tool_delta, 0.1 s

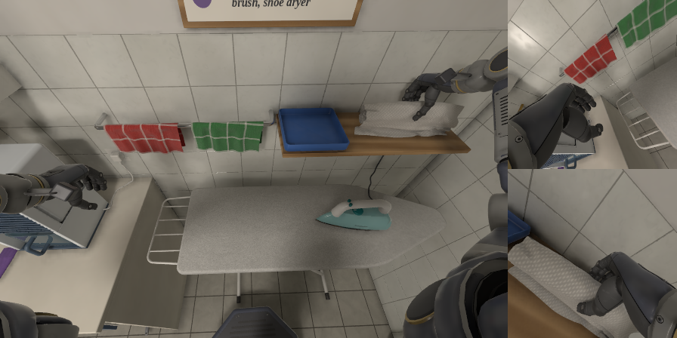R 487 357 555, -2 98 18, -9 -18 98, 47, tips 16 2 124, 21 64 126, 4 63 126, -13 62 122, -28 90 109. L -395 432 273, -1 100 9, 7 9 -99, 37, tips 15 -21 124, 21 -73 125, 4 -73 125, -13 -73 122, -28 -74 109. Base. Camera 1684, 0 77 64, 100 0 0

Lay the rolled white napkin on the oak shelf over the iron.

R500491504502500499485t499520500i500491497m500494498r500496499l500500500 L500500500500500500499t500500500m500501500l500500500 B500500500
